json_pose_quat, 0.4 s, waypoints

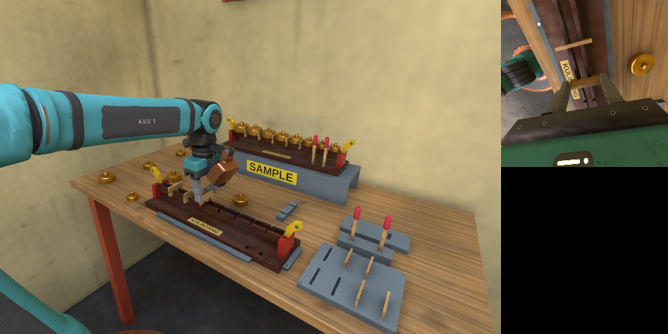R 392 175 95, 0 0 -100, 91 41 0, 55. Base. Camera 147 -459 479, 48 78 -41, 85 -52 1
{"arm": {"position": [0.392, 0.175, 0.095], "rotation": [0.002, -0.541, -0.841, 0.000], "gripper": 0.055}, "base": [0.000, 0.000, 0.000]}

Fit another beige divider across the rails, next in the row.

{"arm": {"position": [0.389, 0.173, 0.080], "rotation": [0.001, -0.541, -0.841, -0.001], "gripper": 0.045}}
